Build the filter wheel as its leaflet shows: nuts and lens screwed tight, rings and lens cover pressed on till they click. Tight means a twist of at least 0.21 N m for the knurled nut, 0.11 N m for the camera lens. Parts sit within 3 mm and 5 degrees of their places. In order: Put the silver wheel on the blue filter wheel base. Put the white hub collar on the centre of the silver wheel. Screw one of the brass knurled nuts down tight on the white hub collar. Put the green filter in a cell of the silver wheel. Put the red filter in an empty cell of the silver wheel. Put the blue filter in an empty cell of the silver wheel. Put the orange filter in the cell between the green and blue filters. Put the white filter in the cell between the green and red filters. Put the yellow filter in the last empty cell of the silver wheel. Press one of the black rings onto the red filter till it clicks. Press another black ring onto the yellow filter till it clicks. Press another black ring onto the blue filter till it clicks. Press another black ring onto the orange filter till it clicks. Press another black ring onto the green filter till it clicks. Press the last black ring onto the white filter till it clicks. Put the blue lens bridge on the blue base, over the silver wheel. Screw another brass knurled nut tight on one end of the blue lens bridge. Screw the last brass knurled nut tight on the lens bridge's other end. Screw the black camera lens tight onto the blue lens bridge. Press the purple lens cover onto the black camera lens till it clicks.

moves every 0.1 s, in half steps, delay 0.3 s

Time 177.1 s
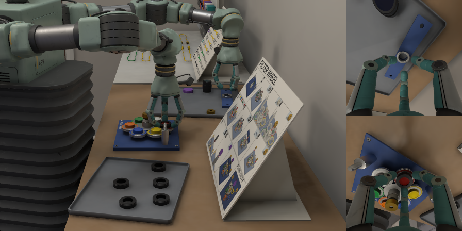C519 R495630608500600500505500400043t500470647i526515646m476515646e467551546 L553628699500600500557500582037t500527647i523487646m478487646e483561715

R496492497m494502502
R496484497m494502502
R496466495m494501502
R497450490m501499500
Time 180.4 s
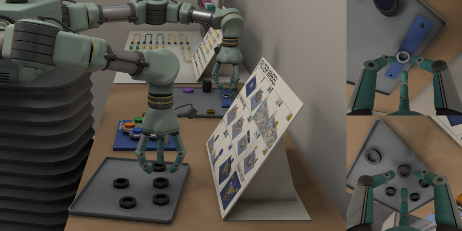C519 R494630525500600500505500400046t500469647i527516646m473515647e432549496 L553627699500600500557500582037t500527647i523487646m478487646e483561715

R498526501
R498518501
R498512501
hold
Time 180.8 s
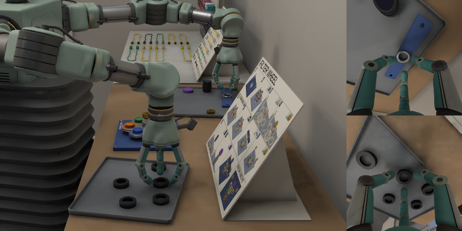C519 R494636525500600500505500400046t500469647i527516646m473515647e433553496 L553627699500600500557500582037t500527647i523487646m478487646e483561715

hold
hold
Rt500504500i497498500m504498500
Rt500505500i496498500
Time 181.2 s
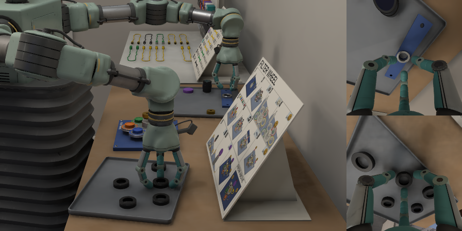C519 R494637525500600500505500400046t500469647i527516646m473515647e434554496 L553627699500600500557500582037t500527647i523487646m478487646e483561715

Rt500505500i496498500m504498500
Rt500505500i496498500m504498500
Rt500505500i496498500m504498500
Rt500505500i496498500m504498500
Rt500503499i497498499m504498499
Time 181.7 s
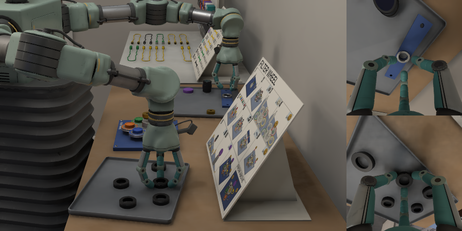C519 R494637525500600500505500400036t500475647i523513646m477513647e434554497 L553627699500600500557500582037t500527647i523487646m478487646e483561715

Rt500507496i490494495m510494495
Rt500512494i484490492m516490492
R497490499i484490492m517490492
R495480503t500512495m516491493
R488472512501506497500i485491493
R477470527501516497500m515491493
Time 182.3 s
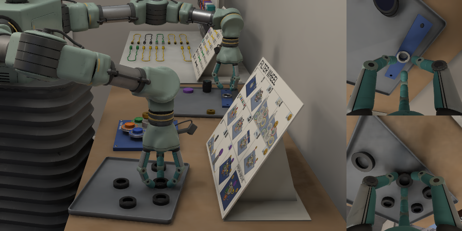C519 R494637525500600500505500400032t500477646i521512646m479512646e434554496 L553627699500600500557500582037t500527647i523487646m478487646e483561715

R465474546500528500500
R452482566500538500500
R443488584501546502500
R439492594500552500500
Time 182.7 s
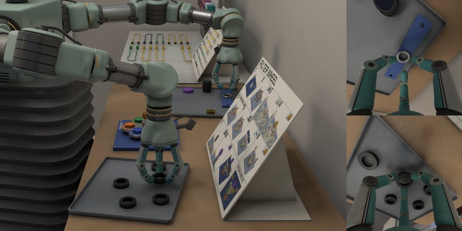C519 R491633529501600500498500400032t500476646i521512646m479512646e432552496 L553627699500600500557500582037t500527647i523487646m478487646e483561715

R438496601500554500500
R443498606500556500500
R452498610501558502500
R462496614503558501500e557510548
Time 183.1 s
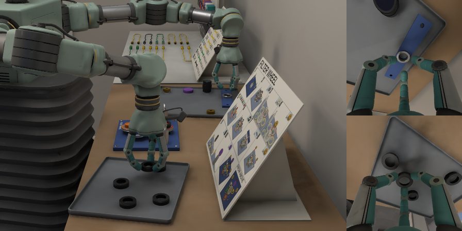C519 R483632541501600500475500403032t500476646i521512646m479512646e433552497 L553627699500600500557500582037t500527647i523487646m478487646e483561715

R477492616503558501500
R490488616500556500500
R507478615500556500500
R519468611500554500500
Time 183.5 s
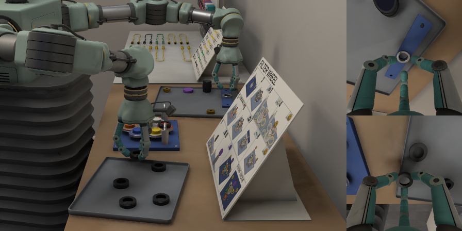C519 R476632560500600500445500417032t500476646i521512646m479512646e442553504 L553627699500600500557500582037t500527647i523487646m478487646e483561715

R531468605502548499500
R540470596502540499500
R543476584502526499500
R542478568
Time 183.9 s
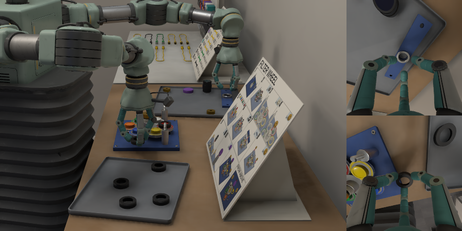C519 R478628579500600499422500438032t500476646i521512646m479512646e454553517 L553627699500600500557500582037t500527647i523487646m478487646e483561715

R534484550i484492493
R527488536
R514494520
hold
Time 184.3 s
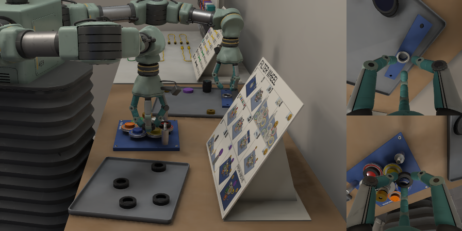C519 R486625593500600500413500450032t500476646i521512646m479512646e461553529 L553628699500600500557500582037t500527647i523487646m478487646e483561715

hold
hold
hold
hold
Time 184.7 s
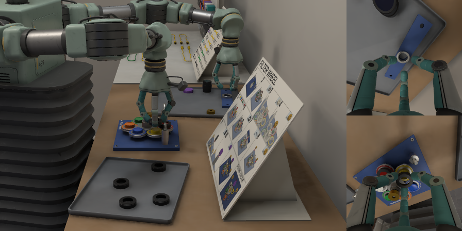C519 R488624596500600500413500450032t500477646i521512646m479512646e462552532 L553627699500600500557500582037t500527647i523487646m478487646e483561715

hold
R498498496
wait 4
R497506499
R498514501
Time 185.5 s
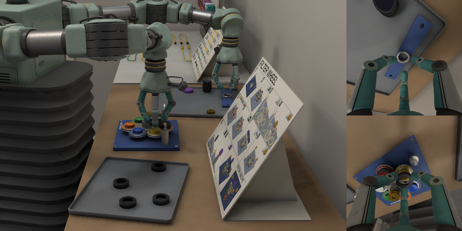C519 R489624596500600500413501450032t500477646i521512646m479512646e462552532 L553627699500600500557500582037t500527647i523487646m478487646e483561715

R498522501498500501500
R497522499
R497520499
R497518499
R497516499
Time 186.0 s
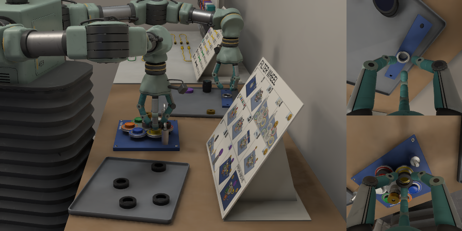C519 R489627596500600500413500450032t500477646i521512646m479512646e463554532 L553627699500600500557500582037t500527647i523487646m478487646e483561715

R497516499
hold
hold
hold
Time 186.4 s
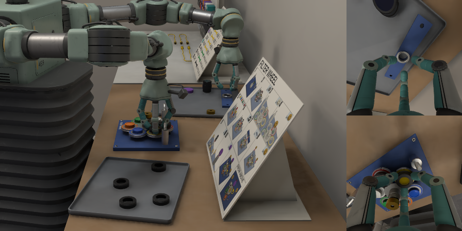C519 R489630596500600499413500450032t500477646i521512646m479512646e463556532 L553627699500600500557500582037t500527647i523487646m478487646e483561715

hold
R499498498
hold
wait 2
Rt500510496i487492494m513492494
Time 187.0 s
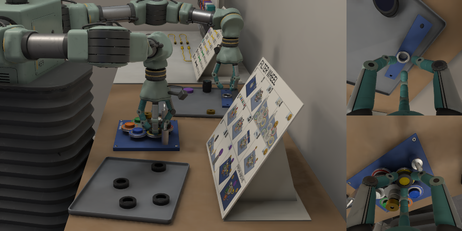C519 R489630596500600499413500450032t500477646i521512646m479512646e463557533 L553627699500600500557500582037t500527647i523487646m478487646e483561715

Rt500504499i494497498m506497498
Rt500499500i501500500m499500500
Rt500498500i502501500m498501500
Rt500497500i503502500m497501500
Rt500496500i503502500m496502500
Ri503502500
Rm496502501
Rm496502501
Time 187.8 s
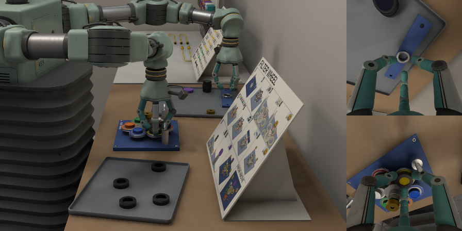C519 R489630596500600499413500450038t500473646i524514646m477514646e463557533 L553627699500600500557500582037t500527647i523487646m478487646e483561715

R496492500m495502501
R495484498
R496468495
R496450491t500499500m499500501
R491436473m501500500
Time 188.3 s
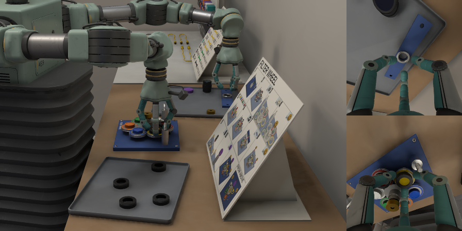C519 R489630596500600499413500450043t500471646i526515646m475515646e463556533 L553627699500600500557500582037t500527647i523487646m478487646e483561715

R484432450t500498500i501500500
R477442418
R471458392
R465476374
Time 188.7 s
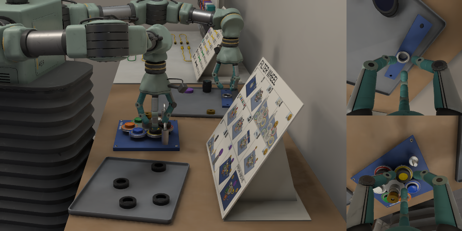C519 R488621593500600499413500450045t500470646i526515646m473516646e460550529 L553628700500600500557500582037t500527647i523487646m478487646e483561715

R465488368
R464498366
R465506368
R465514368
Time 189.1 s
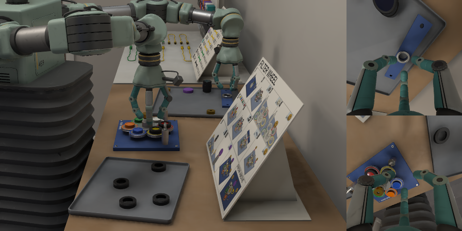C519 R483616577500600500413500450046t500469646i527515646m473516646e449546513 L553627699500600500557500582037t500527647i523487646m478487646e483561715

R465518368
R465522368
R465526370500500500500
R468530380
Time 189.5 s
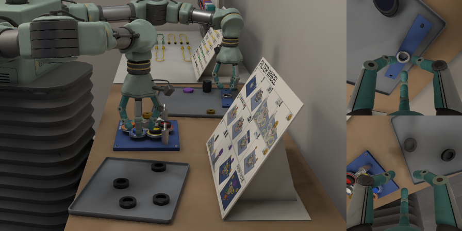C519 R477618552500600500413500450046t500469646i527515646m473516646e434548498 L553627699500600500557500582037t500527647i523487646m478487646e483561715

R471530394
R477528418
R483526442
R490518465
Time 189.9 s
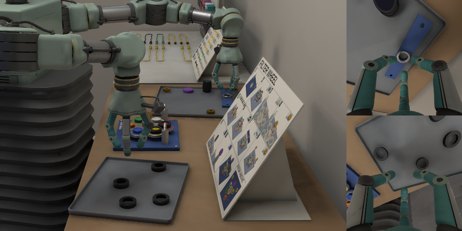C519 R472622534500600500413500450046t500469646i527515646m473516646e418552488 L553627699500600500557500582037t500527647i523487646m478487646e483561715

hold
hold
hold
hold
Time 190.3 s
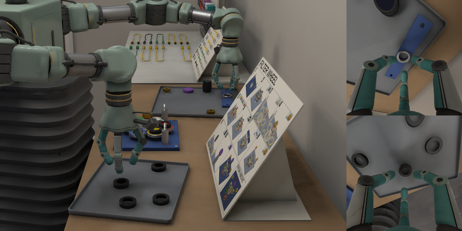C519 R470626524500600500413500450046t500469646i527515646m473516646e412554485 L553627699500600500557500582037t500527647i523487646m478487646e483561715

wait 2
R497498504
R498498505
hold
R499496503
hold
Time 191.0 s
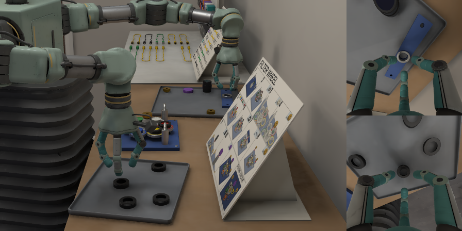C519 R469627524500600500413500450046t500469646i527515646m473516646e412554485 L553627699500600500557500582037t500527647i523487646m478487646e483561715

hold
R497516499
R498534501
R498546501
R498542501
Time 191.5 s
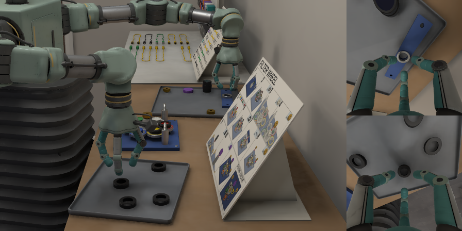C519 R470626525500600500413500450046t500469646i527515646m473516646e412554485 L553627699500600500557500582037t500527647i523487646m478487646e483561715

R498534501
R498526501
R498518501
R498512501
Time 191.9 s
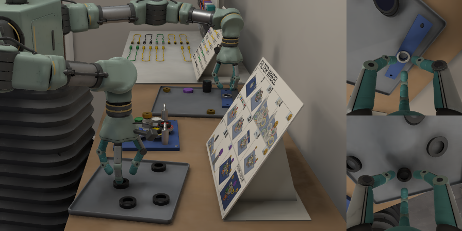C519 R470634524500600500413500450046t500469646i527515646m473516646e413558485 L553627699500600500557500582037t500527647i523487646m478487646e483561715

hold
hold
hold
hold
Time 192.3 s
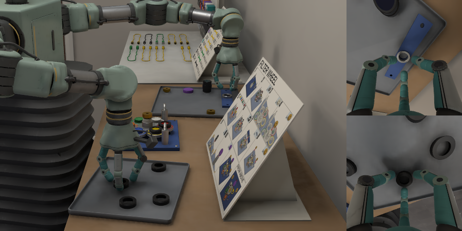C519 R470637524500600500413500450046t500469646i527515646m473516646e414559485 L553627699500600500557500582037t500527647i523487646m478487646e483561715

Rt500504500i496498500m503498500
hold
Rt500504500m503498500
Rt500504500i496498500m503498500
Rt500504500i496498500m503498500
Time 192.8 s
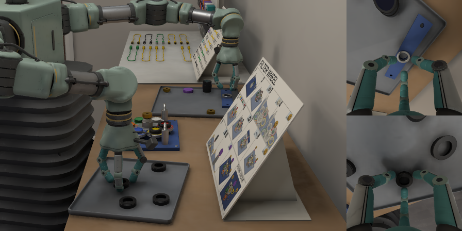C519 R470637525500600500413500450041t500472646i524514646m475515646e414559485 L553627699500600500557500582037t500527647i523487646m478487646e483561715

Rt500502500m503498500
Rt500502499i497498499m503498499
Rt500507497i491494496m509495496
Rt500512495i485491493m515491493
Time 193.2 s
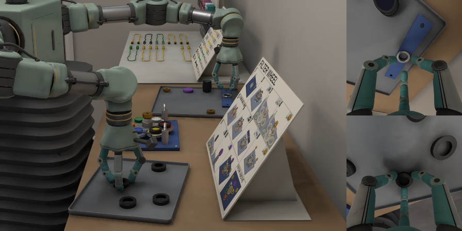C519 R470637525500600500413500450036t500474647i522513647m477514647e414559485 L553627699500600500557500582037t500527647i523487646m478487646e483561715

Rt500513495i484490492m516491493
R497492499
R497484499
R497476508
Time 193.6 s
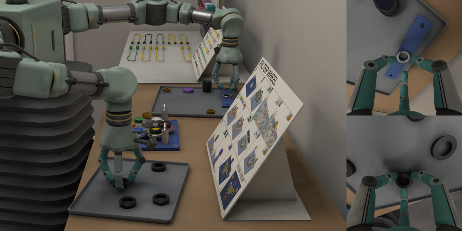C519 R470637525500600500413500450033t500475646i521512646m478512646e414559485 L553627699500600500557500582037t500527647i523487646m478487646e483561715

R499472525
R501474548e536480518
R505478573e553484526
R505486596e568492534
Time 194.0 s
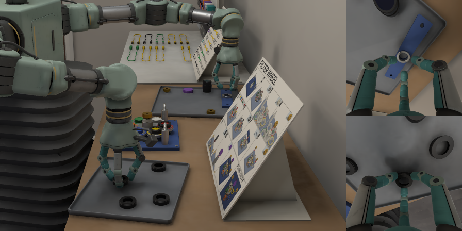C519 R470634526500600500413500450033t500475646i521512646m478512646e414558485 L553627699500600500557500582037t500527647i523487646m478487646e483561715

R506490613e582498545
R504496623e592500555
R506496626
R504494627
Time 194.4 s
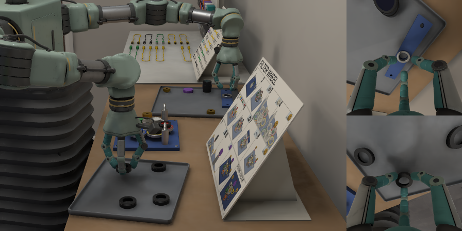C519 R471632539500600500413500450033t500475646i521512646m478512646e423556490 L553627699500600500557500582037t500527647i523487646m478487646e483561715

R506492626
R503486625
R504472623
R504466618
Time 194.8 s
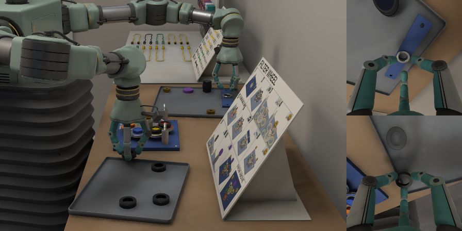C519 R473632560500600499413500450033t500475646i521512646m478512646e439556501 L553627699500600500557500582037t500527647i523487646m478487646e483561715

R504464614
R504470605
R504476589
R502480572
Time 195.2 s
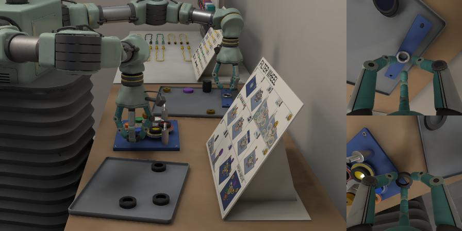C519 R474627580500600500413500450033t500475646i521512646m478512646e452555515 L553627699500600500557500582037t500527647i523487646m478487646e483561715

R500486554
R500490536
R498496519502500499500
Ri486490493m515493493
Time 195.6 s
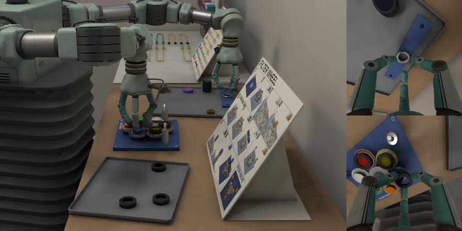C519 R475624594500600500413500450033t500475646i521512646m478512646e460553527 L553628699500600500557500582037t500527647i523487646m478487646e483561715

hold
hold
hold
hold
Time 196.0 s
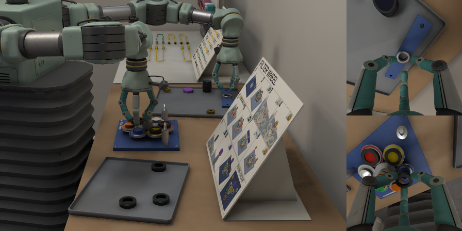C519 R475624597500600500413500450033t500475646i521512646m479512646e461553529 L553627699500600500557500582037t500527647i523487646m478487646e483561715

R498498496
R497498495
hold
hold
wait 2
